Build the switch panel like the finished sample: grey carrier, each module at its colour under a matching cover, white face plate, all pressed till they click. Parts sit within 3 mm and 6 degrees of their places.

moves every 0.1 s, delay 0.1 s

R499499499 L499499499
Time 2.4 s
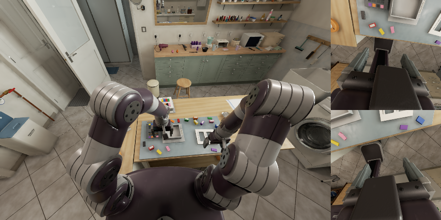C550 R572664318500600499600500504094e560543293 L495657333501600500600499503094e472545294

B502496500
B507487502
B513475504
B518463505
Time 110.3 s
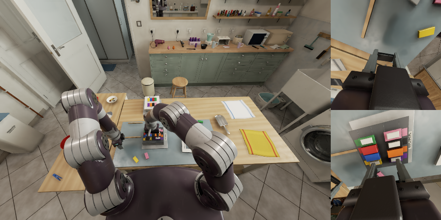C550 R481685345500600500600500502056e510575309 L422692333500600501538501408044e429566318

R567504478500505499500 L559488524500461500500
R567504477500505499500 L560492524501461499500
R567503476499506499500 L560492523501461499500
R568503476499506498500 L561492523500463499500
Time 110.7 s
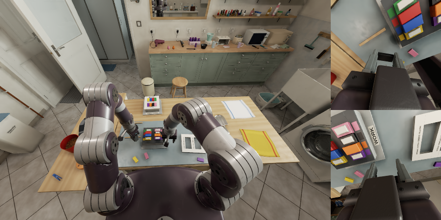C550 R510687334499600501600501494056e524567305 L446686343499600500582501443044e448562320

R568503477500505498500 L561492524500466499500
R567503477500504499500 L557493523501471499500
R567503477500504499500 L549494520501478499500
R561505478500503498500 L537499514501486499500
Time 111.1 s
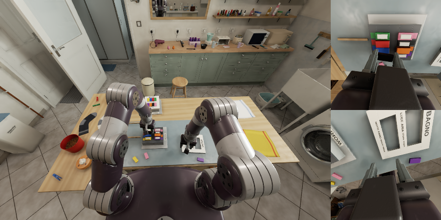C550 R539688324499600500599501487056e541564303 L471683354499600499600501490044e465564320

R550508482500502498500e533507495 L525506509501493499500e510506503
R533511487 L514511506
R516512494 L506512503
R505510498 L501509500
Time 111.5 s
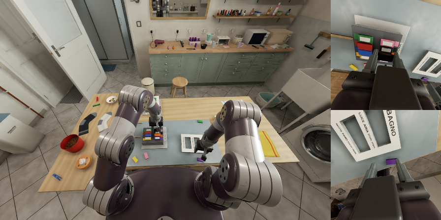C550 R560692317499600500599501483056e556567301 L483685359500600500600500504044e472569322

hold
hold
hold
hold
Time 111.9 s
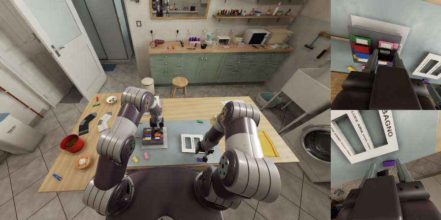C550 R561695316500600500599500483056e557569302 L484687359500600500600500504044e473570323

hold
R500499499500501500500
hold
R499499499500500500500 L498499499
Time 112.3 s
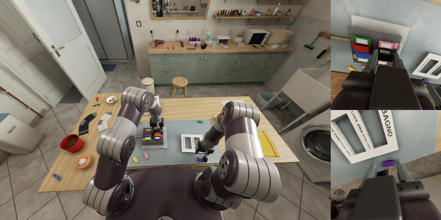C550 R561694316500600500598500483056e557569302 L484687359500600500600500504044e473570323

L497499500
hold
hold
R500502499 L498505499
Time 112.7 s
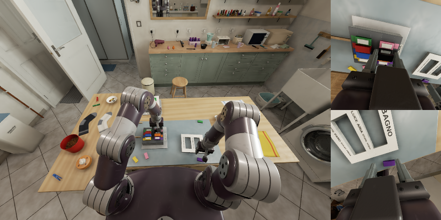C550 R561694316500600500599500483056e557569303 L483687359500600500600500504044e472570323

R500506498 L498511500
R500509498500501500500 L499512501
R500511498500502500500e501511501 L499510499e501506504
R500513493500502500500 L498506496
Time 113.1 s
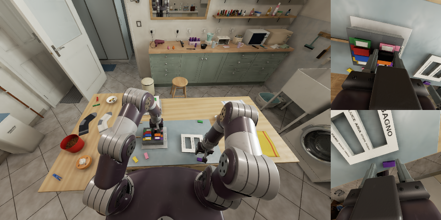C550 R561697316500600500598500482056e558571304 L483691359500600500600500504044e472573325

R500513490501502500500 L497503495
R500512489e502512498 L497502498e500502502
R500511490 L498502502
R500510490e500510492 L501502502e501503503
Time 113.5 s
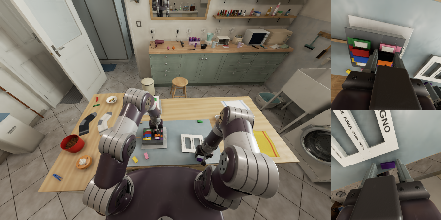C550 R561704313500600500598500480056e558577304 L482693359500600500600500504044e472574326

R500508490 L503503499
R500505491500500500500e500506492 Le503502501
R500503492e500504493 L499504497
R500501495e500502496
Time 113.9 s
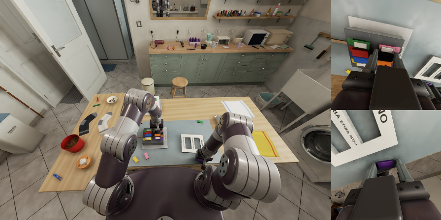C550 R562708309500600500598500480056e559581301 L483693360500600500600500504044e473575326

Re500501499
hold
hold
hold
hold
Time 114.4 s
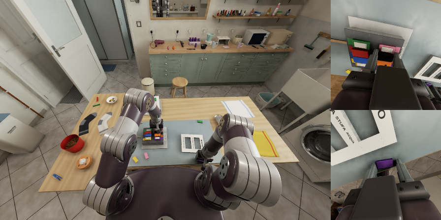C550 R562708308500600500598500480056e559581300 L483693360500600500600500504044e473575326

hold
R498499500
hold
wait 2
R499500499500500500477e502499507 L500503499e500503501
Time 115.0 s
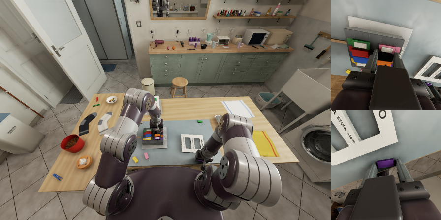C550 R561708308500600500598500480056e558581300 L483693360500600500600500504044e473574326

L502502500
L502502497
L501502494
L497502494
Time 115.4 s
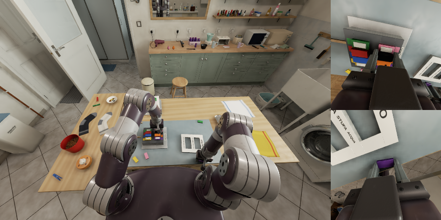C550 R561708308500600500598500480044e559581301 L484693359500600500600500504044e473575326

R500499499 L495501498
L497501499
L499502499
hold
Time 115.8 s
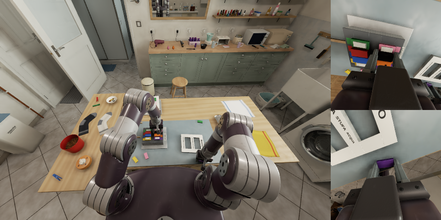C550 R561708308500600500598500480044e559581301 L483694359500600500600500504044e472575326

hold
hold
L499504498
L499508498
L498512498
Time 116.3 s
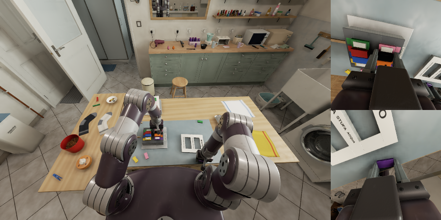C550 R561708308500600500598500480044e559581302 L483694359500600500600500504044e473575326

L498513497
L498507498
L498501499499500500500
L498500499
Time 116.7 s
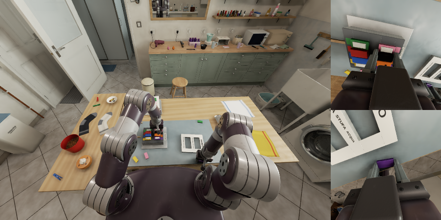C549 R561708308500600500598500480044e559581302 L483694360500600501600500504044e473575327

hold
hold
L499499499500500500500
hold
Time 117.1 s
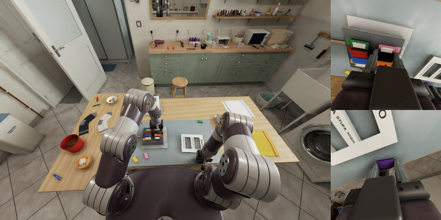C550 R561708308500600500598500480044e559581301 L483694359501600500600499504044e473575326

hold
hold
L499499499500500500512
hold
R499498500
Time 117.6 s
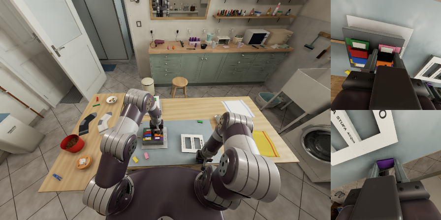C550 R561708308500600500598500480044e559581301 L483694359501600500600499504056e473575326

R499489509e495493495 L499494499
R498478519500499500500e492483496 L499488499e498496498
R488464518500498500500e486470497 L496483494500505500500e498496497
R476455513500497500500 L493480489500511500500
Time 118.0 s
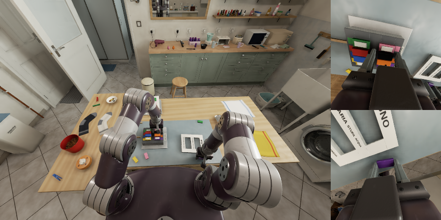C550 R561703312500600500598500480044e557577300 L483691359500600500600500504056e472573325

R460462511500495500500e472468496 L485487479500519500500e497489492
R445476512499494501500 L478498469500525500500
R437487515499494501500 L476503466500529499500
R435492518500494502500 L476504466499530500500
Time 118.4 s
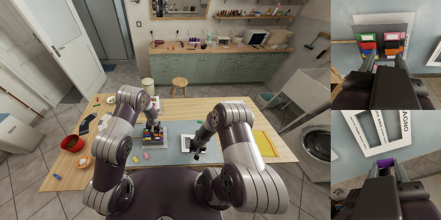C549 R546688319501600500599499487044e545564298 L477687351500600500597500477056e469566321

R435493521500493502500 L477503467499531501500
R436492525500493502500 L478503467500531500500
R436492527500494502500e483503504 L478504465500530500500e488496500
R436493527500494502500e487508499 L476504464500529500500e487497503
